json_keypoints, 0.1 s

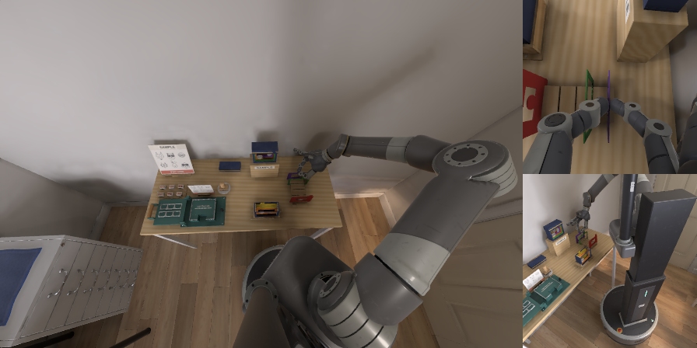R 495 342 113, -28 42 -86, 76 64 6, 0, tips 0 -13 176, 30 120 161, 0 9 179, -30 121 160. Base. Head 40 61. Camera -10 199 939, 37 31 -87, 64 -77 0
{"arm": {"points": [528.6, 291.8, 217.1, 487.1, 335.4, 112.9, 502.4, 348.3, 114.1], "thumb": [0.0, -13.1, 175.9], "index": [30.3, 120.4, 160.8], "middle": [0.0, 9.4, 178.6], "ring": [-30.3, 121.4, 160.0]}, "base": [0.0, 0.0, 0.000], "head": [0.700, 1.064]}

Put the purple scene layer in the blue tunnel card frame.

{"arm": {"points": [528.0, 291.2, 232.9, 486.5, 334.9, 128.7, 501.7, 347.8, 129.9], "thumb": [0.0, -10.1, 173.9], "index": [30.3, 122.4, 158.8], "middle": [0.0, 2.4, 174.6], "ring": [-30.3, 123.4, 159.0]}, "base": [-0.2, 0.0, 0.000]}
